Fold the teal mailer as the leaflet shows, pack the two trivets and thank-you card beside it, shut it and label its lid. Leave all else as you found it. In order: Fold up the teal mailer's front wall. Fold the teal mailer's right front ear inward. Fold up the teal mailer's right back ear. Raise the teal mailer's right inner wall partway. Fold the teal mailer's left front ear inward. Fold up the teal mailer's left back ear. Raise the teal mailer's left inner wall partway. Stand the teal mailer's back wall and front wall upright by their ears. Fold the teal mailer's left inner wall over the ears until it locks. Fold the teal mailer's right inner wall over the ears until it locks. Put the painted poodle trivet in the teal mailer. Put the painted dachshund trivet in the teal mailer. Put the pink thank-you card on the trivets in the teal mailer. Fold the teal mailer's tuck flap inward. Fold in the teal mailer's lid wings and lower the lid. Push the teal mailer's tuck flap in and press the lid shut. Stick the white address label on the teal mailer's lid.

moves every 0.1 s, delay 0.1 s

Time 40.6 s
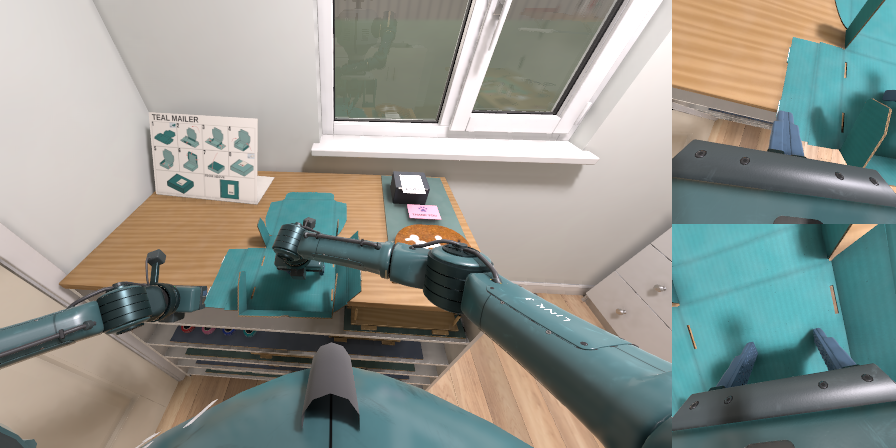C543 R476641354501594535600502492079e542576303 L414636331503578562600500495000e366560249

L498540478502500500500
L500542495
L500529510e508520509
L500511518e506511512
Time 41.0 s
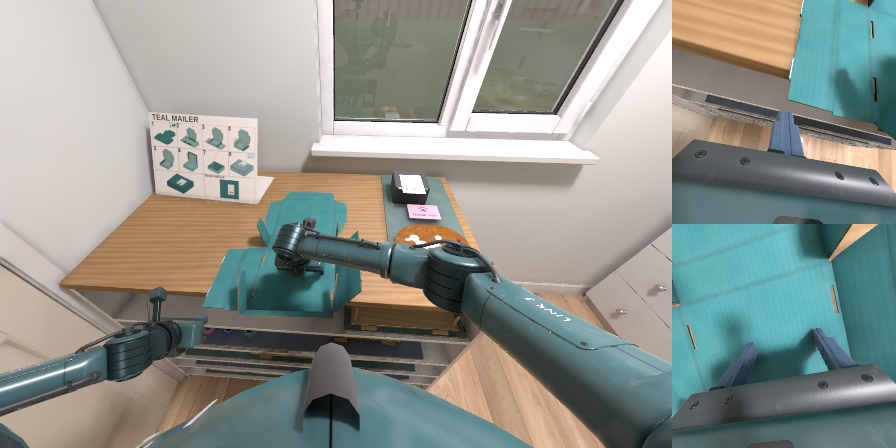C543 R476641354501594535600502492079e542576303 L413651323503576564600500495000e367565245

L500501516e503504509
hold
L499501501500500500500
L499500501
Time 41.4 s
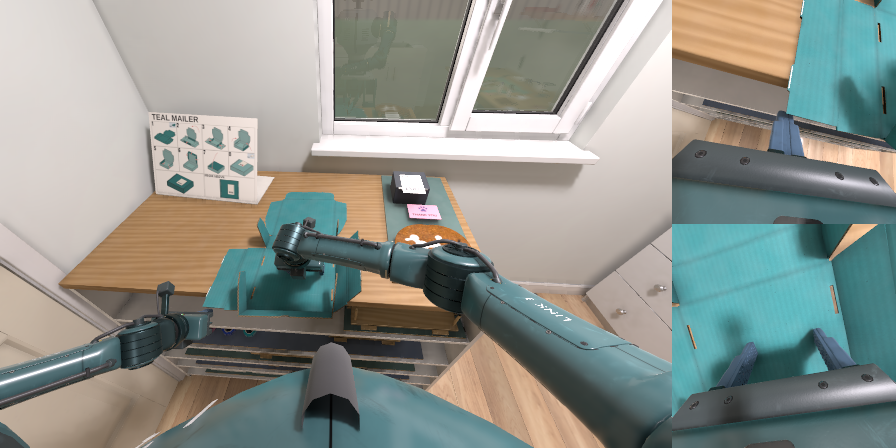C543 R476640354501594535600502492079e542576303 L414652328503576564600500495000e368568248

L500497501
L502480502500500496500
L505461503500500492500
L514452502499500491500
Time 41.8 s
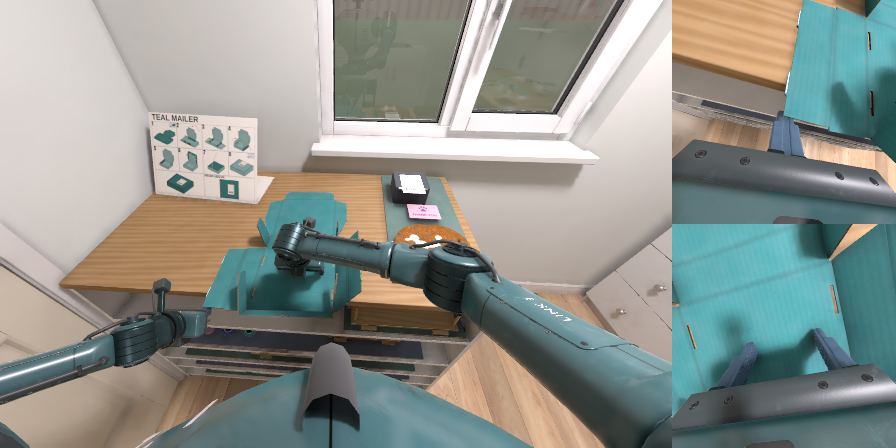C543 R476640354501594535600502492079e542576303 L414646328506576565600496495000e367566248

L526455501498500491500
L538462502497501490500
L547470503497501489500
L551482503497501490500
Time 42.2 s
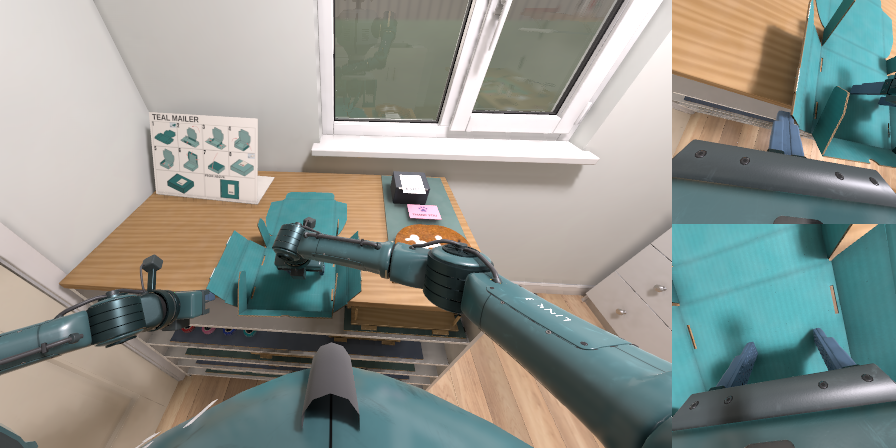C543 R476640354502594535600501492079e542576303 L425629327516577562599483496000e365558247

L550492503497501492500
L544501502498501494500e514526521
L536504500e513523517
L523492489498501499500e505507508
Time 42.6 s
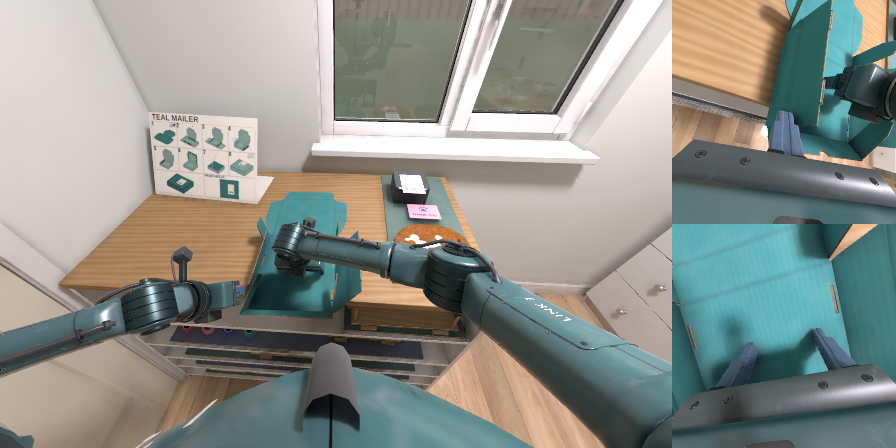C543 R476640354501594535600502492079e542576303 L443626328523577559597474496000e369566254

L512478480497503501540
L502476495497508505540
L497483518499513508540
L495487532499516509540
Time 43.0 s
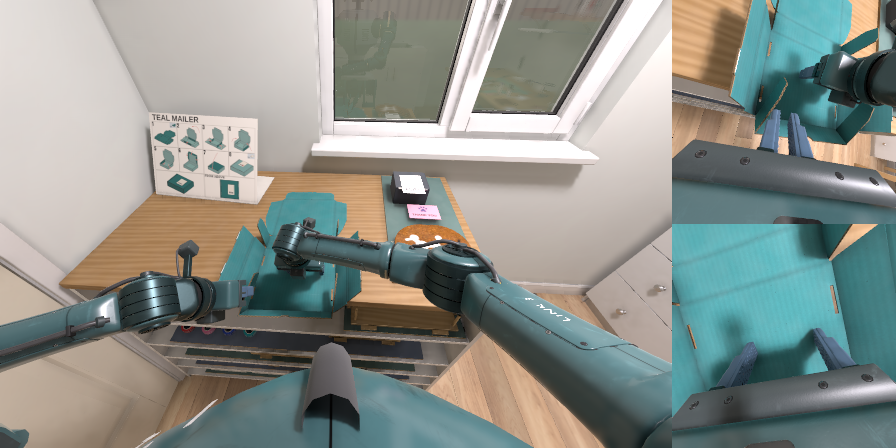C543 R476641354501594535600502492079e542576303 L447618325524580555597478489017e370566257

L495487533499517510540
L495486532500517510540
L495487532500517510540
L495490533500517511540
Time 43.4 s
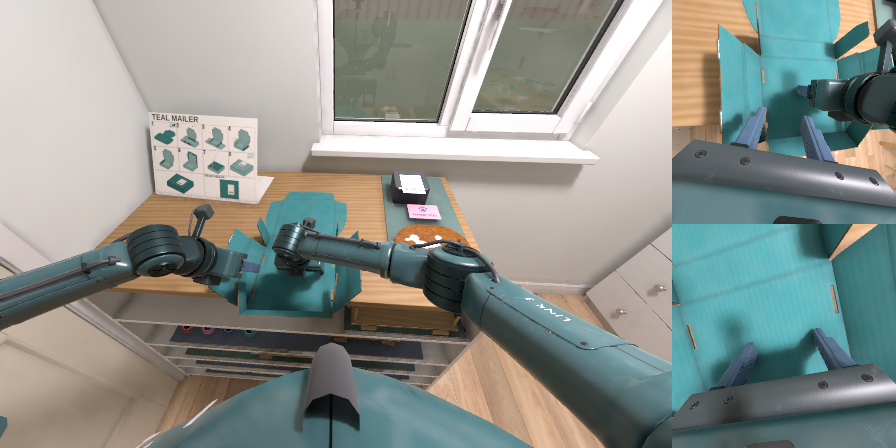C543 R476641354501594535600502492079e542576303 L446613338525584549594492466053e372563265

L496493533500517511540
L497496533500517510540
L498498532500516510534
L499500533500516511500
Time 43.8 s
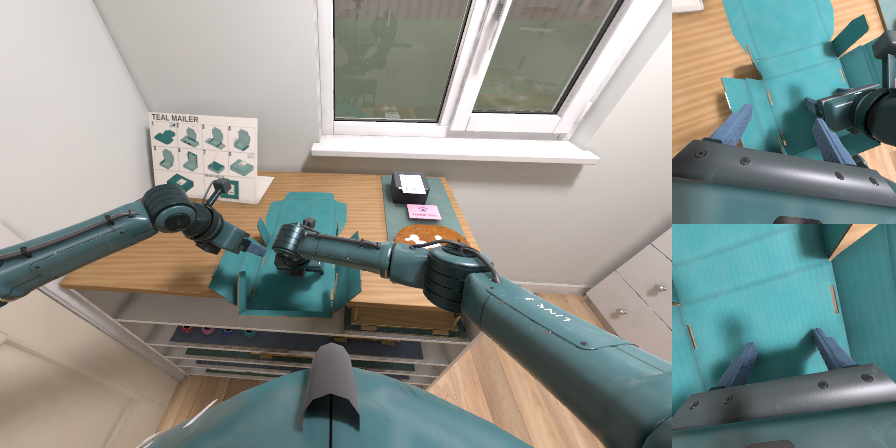C543 R476641354501594535600502492079e542576303 L444610351523588542583505444089e377562275

L499501533500517511500
L498501533500517510500
L498501532500517510500
L499501532500516511500
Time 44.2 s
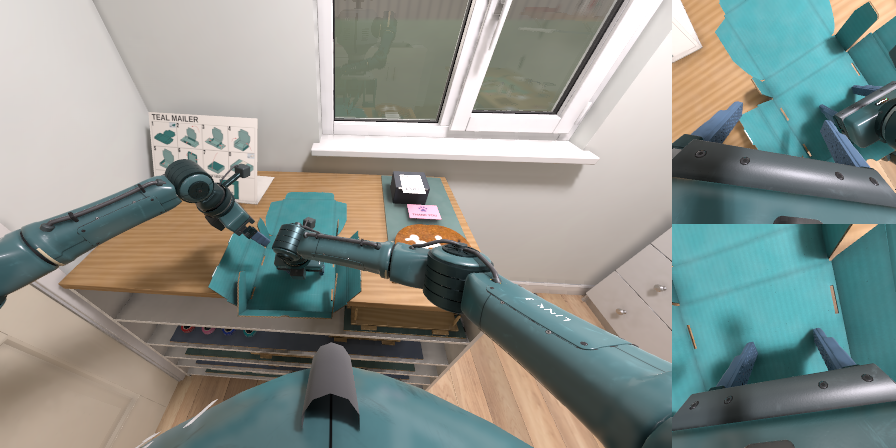C543 R476641354501594535600502492079e542576303 L444609364520591537565516426110e385561285

L499502531500516511500
L498505527500517510500
L498509521500517510500
L497515513500517511500
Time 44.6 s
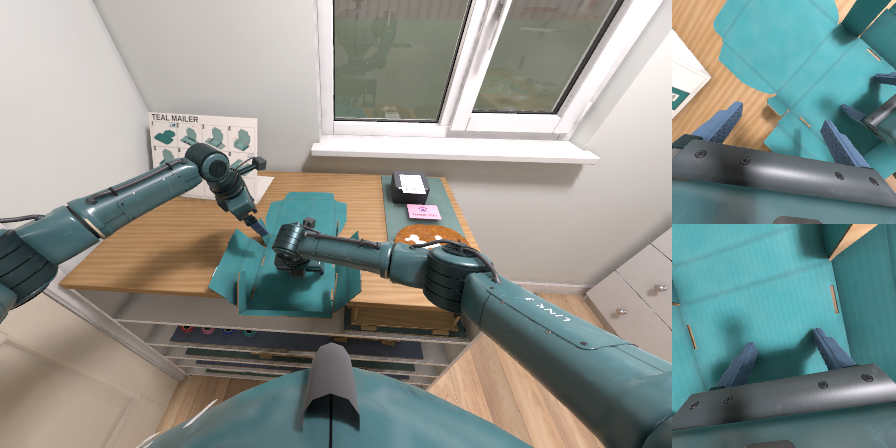C543 R476641354501594535600502492079e542576303 L443611376514594532542523412110e394560295

L497519506500516511500e511499508
L497522503500516510500e508501505
L498523501500517510500e507502504
L498524501500517510500
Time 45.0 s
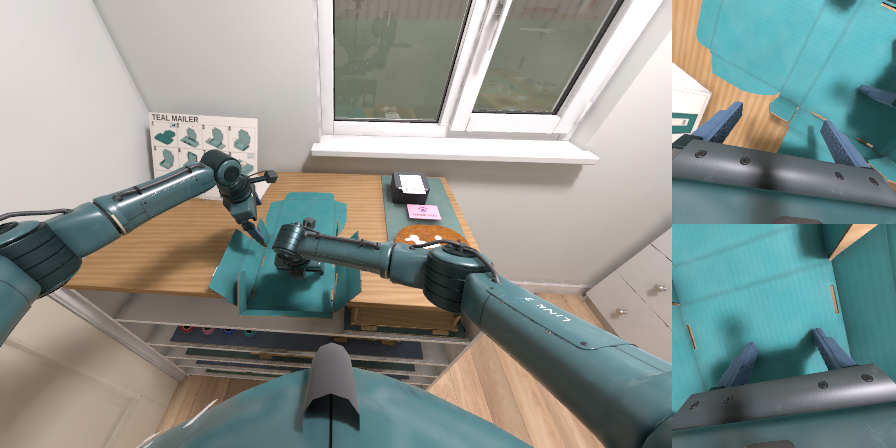C543 R476641354501594535600502492079e542576303 L442618378507595529516527405110e400560299

L497522501500515510500
L498514500500510506500
L499506500
hold
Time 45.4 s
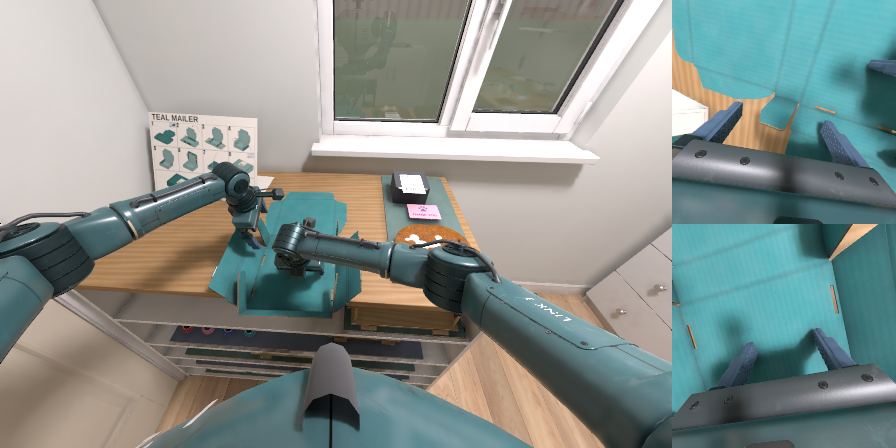C543 R476640354501594535600502492079e542576303 L442625378502596528495528404110e402561300

hold
hold
L498514499499499501500
L496524495498499501500
L497516488495499501500
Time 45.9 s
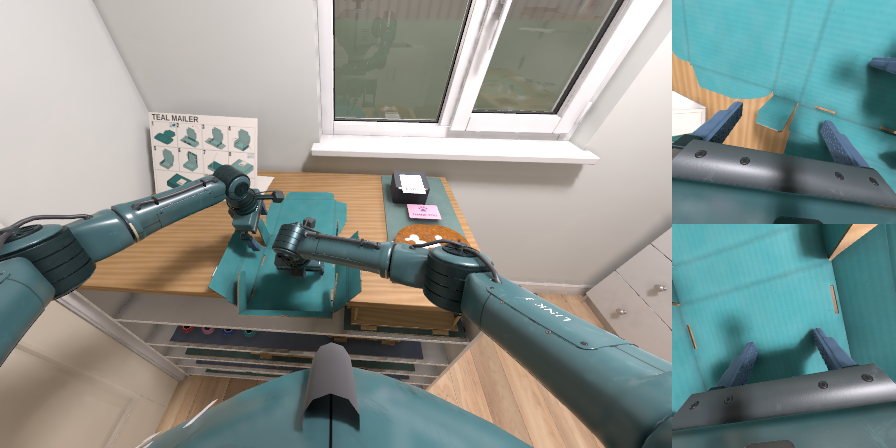C543 R476640354501594535600502492079e542576303 L441628377501596527496527404110e402562300

L497497483492500500500
L499486478487500500500
L499483475483500501500
L500485471480501501500
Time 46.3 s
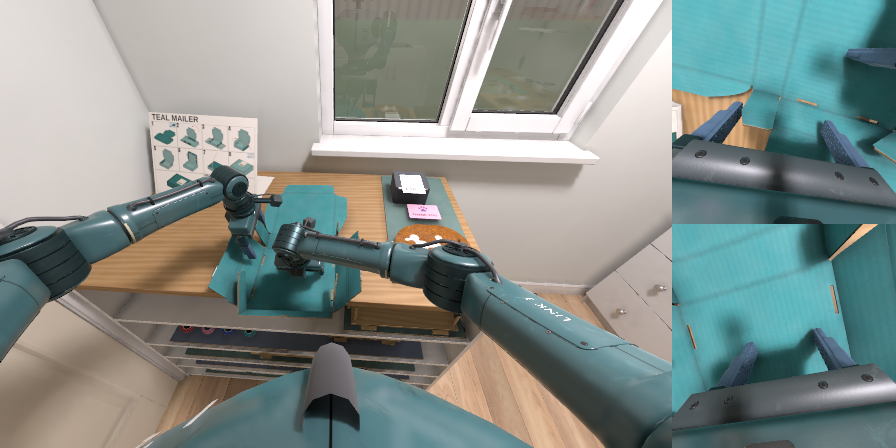C543 R476640354501594535600502492079e542576303 L440627370500599514496514401110e401562299

L499489468480500500500
L498495467485500500500
L497502470490500501488
L498508476492500501500
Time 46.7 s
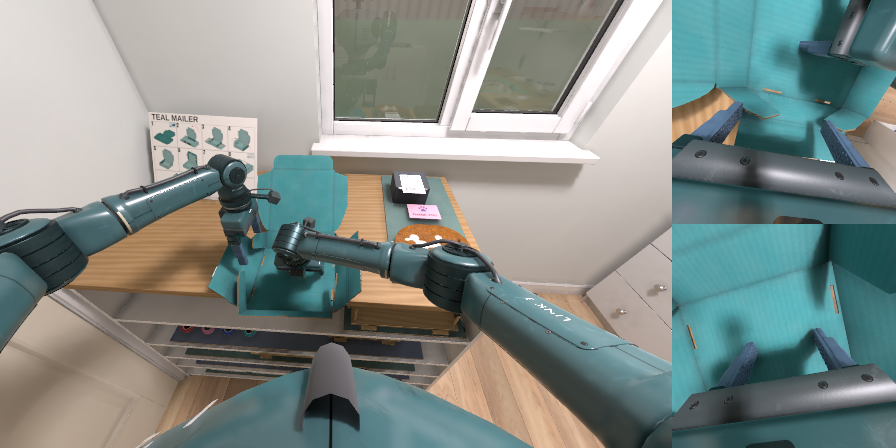C543 R476640354501594535600502492079e542576303 L440622357499600491496491400110e401559300

L499511483493500500473
L500511492495500500500
L501512498496500500474
L502513501499500500500e505502503
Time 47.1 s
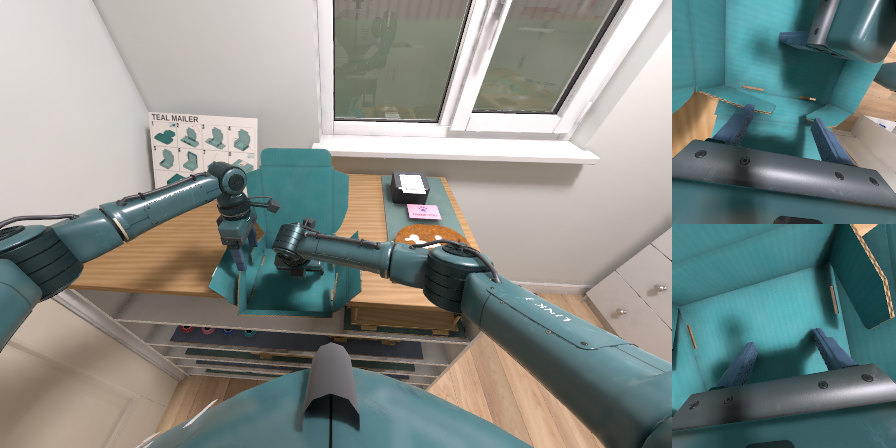C543 R476640354501594535600502492079e542576303 L440624351499599484496484401076e400561298

L503513502502500500480
L504513502507500500500
L505512502510500499488
L502512502511500499500
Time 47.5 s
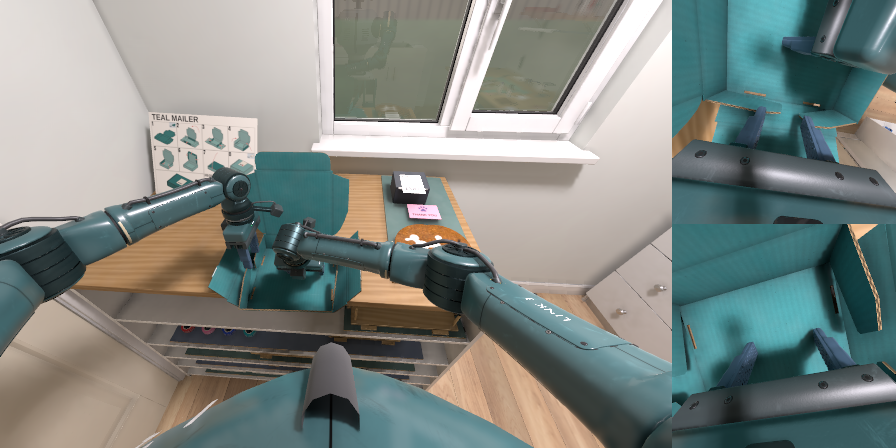C543 R476640354501594535600502492079e542576303 L441628352499599490496489401045e400561298

L501510502511500499500
L499510501511500500500
L499511500510500500497
L498513500508500500500
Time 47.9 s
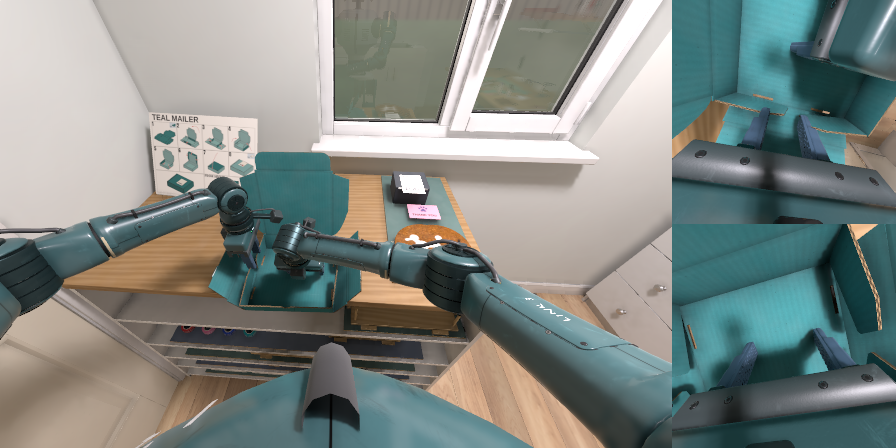C543 R476640354501594535600502492079e541576303 L442629353500600506496506400036e395563294

L499512499506500499490
L499514498503500500500
L499511498
L499510498
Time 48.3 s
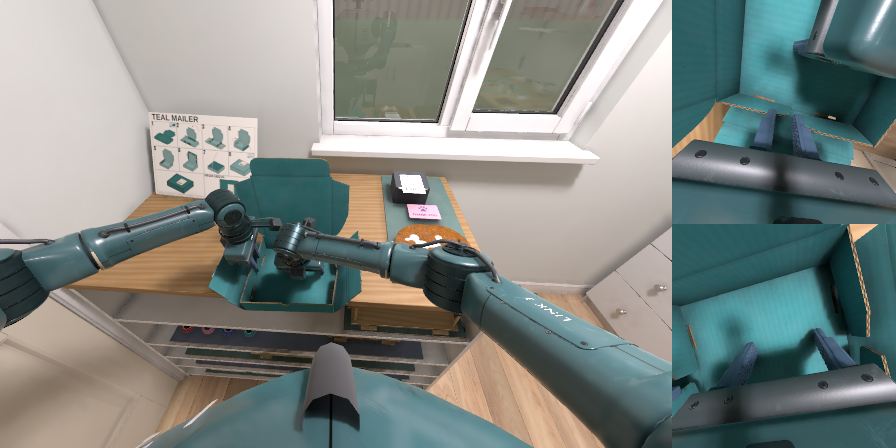C543 R476640354501594535600502492079e542576303 L442632353500599515496515401023e392564291

hold
hold
L499508498
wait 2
R506489493502499498460
R513469489506499498460
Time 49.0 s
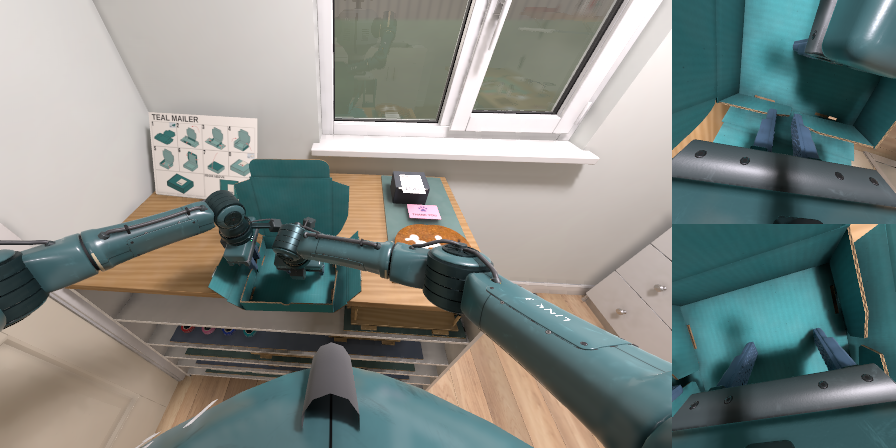C543 R476640354501594535600502492079e542576303 L442632353500599516496516401022e391564291

R524456492510499498460
R533461495512499499466e543486508 L499507498499500500500
R541478500513500499500e546490503
R541497503512500499500
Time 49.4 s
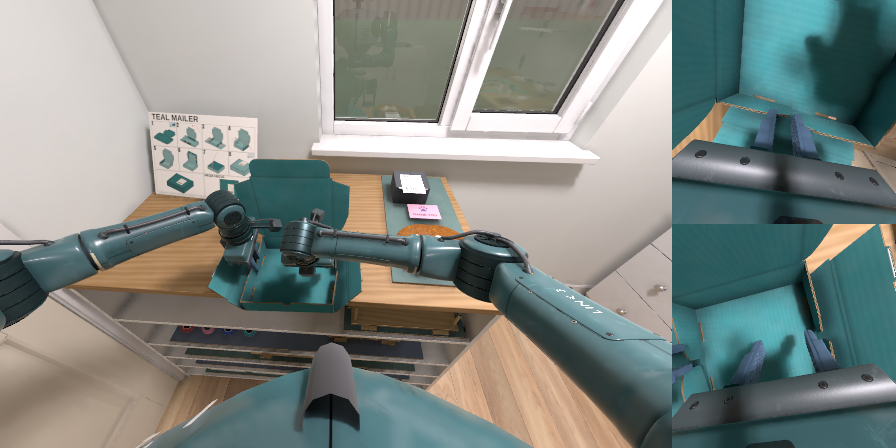C543 R485626350502588547600501494052e556572306 L442632353500599515496515401022e391564291

R529523503508500499500
R512539501504500499465
R502531501
R499513500500500500500
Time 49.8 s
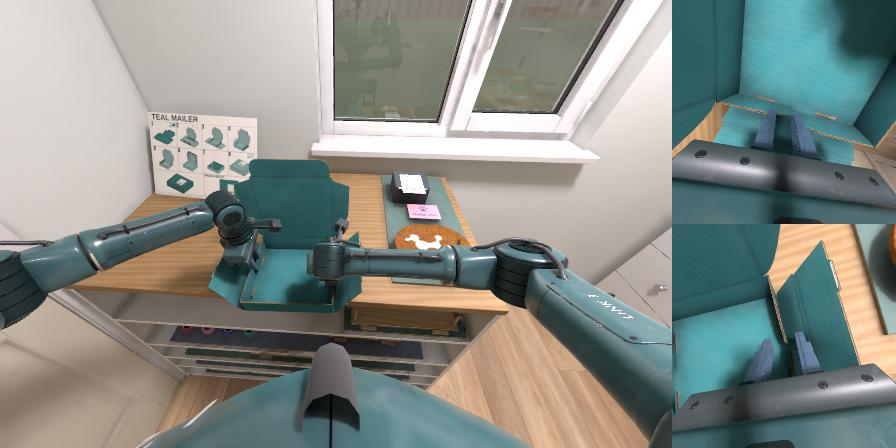C543 R497633351504582557600500494027e567576303 L442632353500599516496516401022e391564291

R500503501
R499502500
hold
R500503501
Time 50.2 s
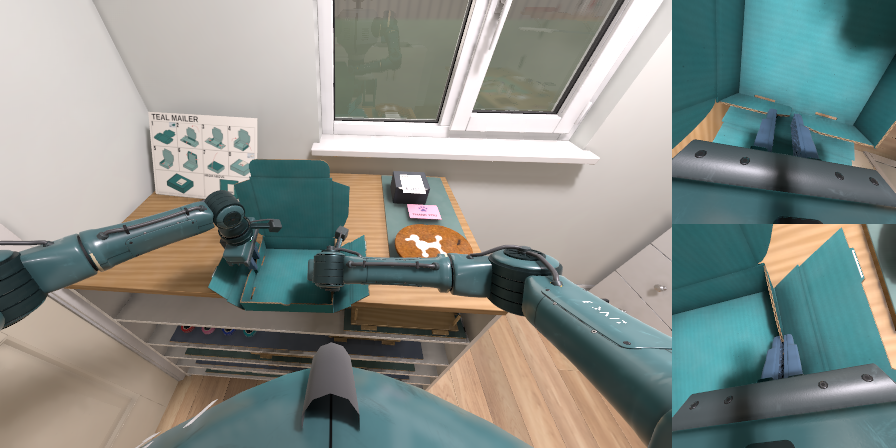C543 R496636351503582557600500494003e566577302 L442632353500599516496516401022e391564291

R500508501
R501512500 L499504498499499500478
R502513500 L494487495499495498500
R502512500 L488469493499491496500
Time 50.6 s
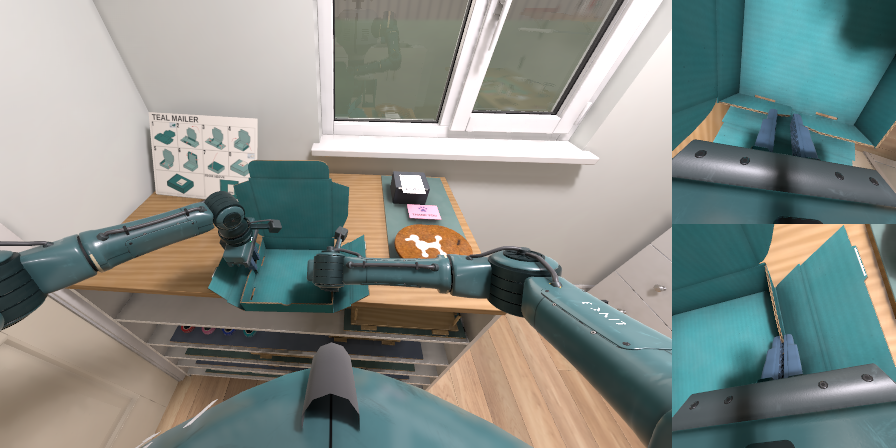C543 R496637351502582558600501495003e566578302 L442632352500599515497515401015e391564291

L485464495501487494500
L486475496501484493500
L487487497500483492500e485493486
L487492497500482492500e486493486
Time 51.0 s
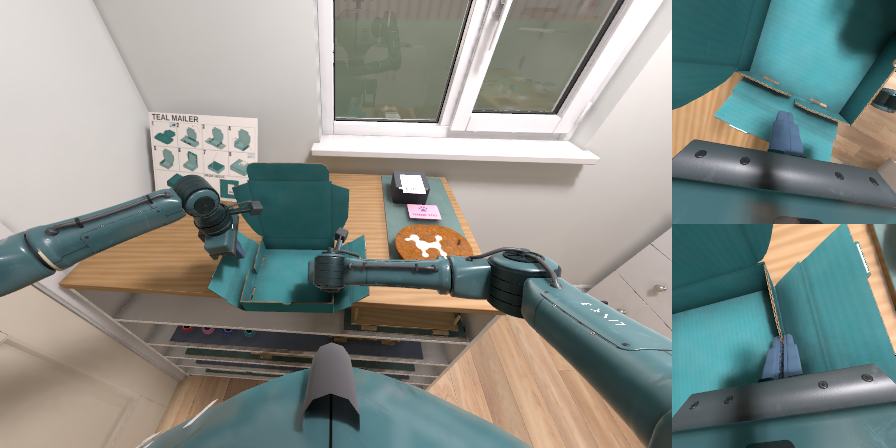C543 R496637351502582558600501494002e566578302 L436620349506598517518516403000e384560285

L487493497501482492500
L487493497501482493500
L486494497501482493500
L487494497501482492500
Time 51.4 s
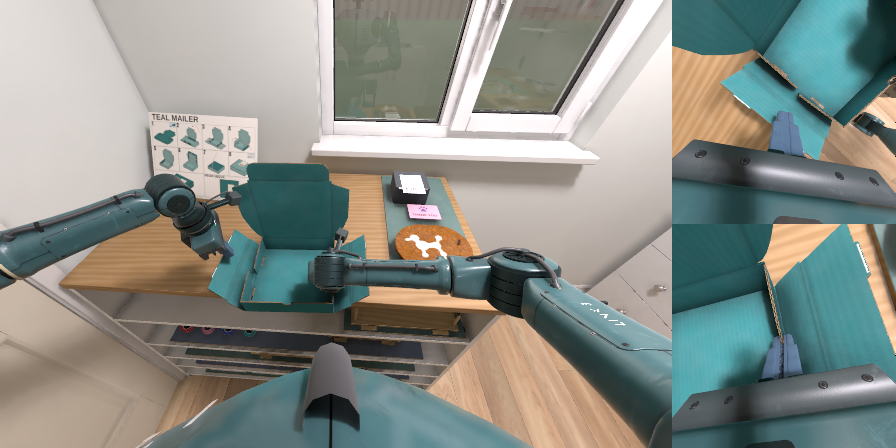C543 R496638351502582558600501494002e566578302 L431617348511597521544514411000e378558279

L486495497501482492500
L485496497501482492500
L484498498501482492500
L482502498501482492500
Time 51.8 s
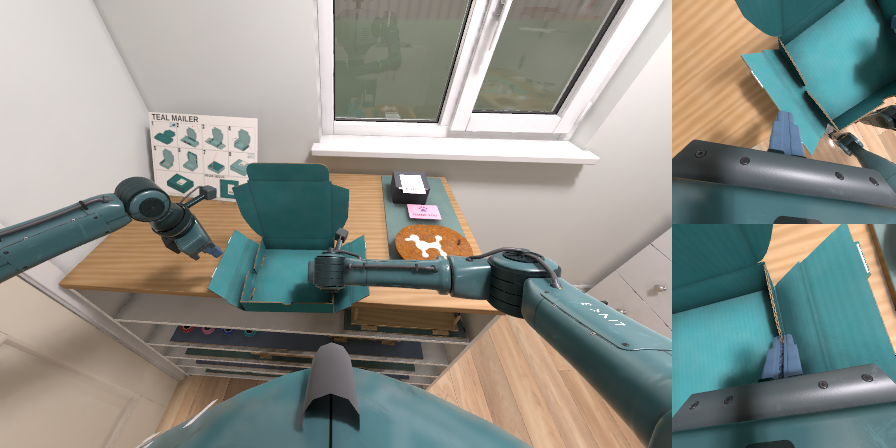C543 R496638351502582558600501494002e566578302 L425614346516595526567509427000e373557272

L480504498501482493500
L479507498501482493500
L479508498501482492500
L480509499502482492500
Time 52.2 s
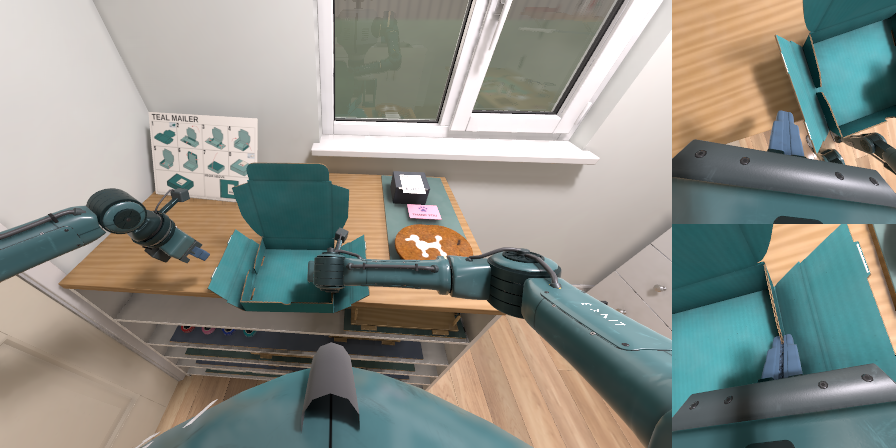C543 R496638351502582558600501494002e566578302 L417616345519593532585501447000e369555264

L483511499502482493500
L487514500501482493500
L492519500501482492500
L497524501501482492500
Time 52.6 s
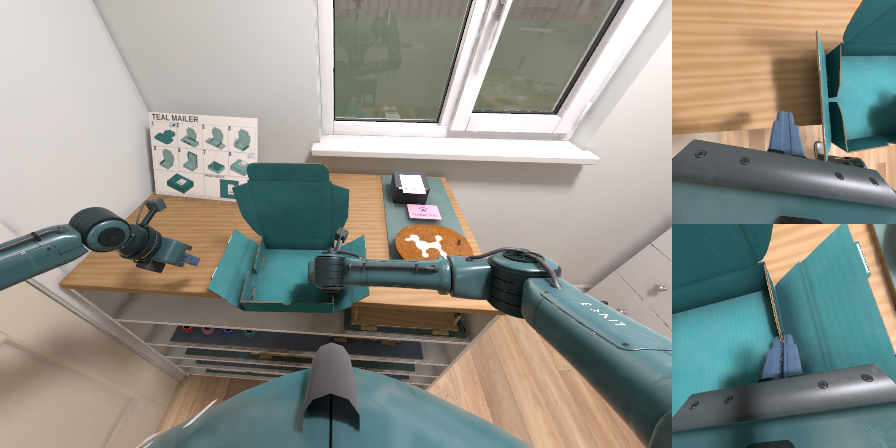C543 R496638351502582558600501494002e566578302 L410621344519590540595493471000e367555258

L500527502501482492500
L501525502501484493500
L501517501501490495500
L500507501500496498500
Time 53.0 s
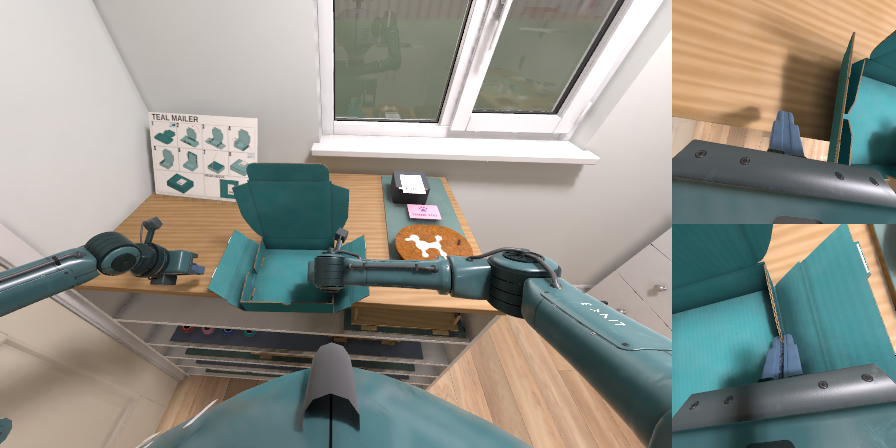C543 R496638351502582558600501494002e566578302 L410631344518587546598483494000e367558257

L500501501
hold
hold
hold
L517500512497500499500e507506517
